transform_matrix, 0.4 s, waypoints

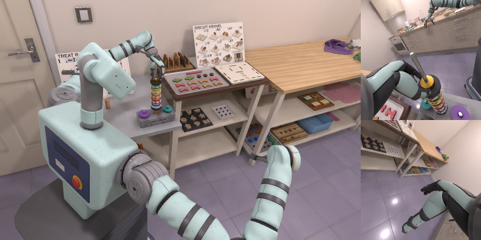R 430 -499 267, 0 0 -100, 100 0 0, 81, tips 13 -10 103, 18 89 104, 3 90 105. L 583 206 289, -34 -13 -93, -29 96 -3, 16, tips 13 -20 105, 12 -60 105, 6 -36 62. Base. Camera -212 -526 942, 62 43 -65, 62 -78 8
right matrix: 0.001 1.000 -0.002 0.430 1.000 -0.001 0.002 -0.499 0.002 -0.002 -1.000 0.267; gripper: 0.081; thumb: 0.013 -0.010 0.103; index: 0.018 0.089 0.104; middle: 0.003 0.090 0.105
left matrix: -0.893 -0.291 -0.343 0.583 -0.262 0.956 -0.131 0.206 0.366 -0.027 -0.930 0.289; gripper: 0.016; thumb: 0.013 -0.020 0.105; index: 0.012 -0.060 0.105; middle: 0.006 -0.036 0.062
base: 0.000 0.000 0.000

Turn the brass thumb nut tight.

right matrix: 0.001 1.000 -0.001 0.430 1.000 -0.001 0.001 -0.499 0.001 -0.001 -1.000 0.267
left matrix: -0.759 -0.585 -0.285 0.582 -0.538 0.810 -0.231 0.207 0.366 -0.022 -0.930 0.288; gripper: 0.030; thumb: 0.012 -0.008 0.105; index: 0.012 -0.068 0.105; middle: 0.005 -0.036 0.062
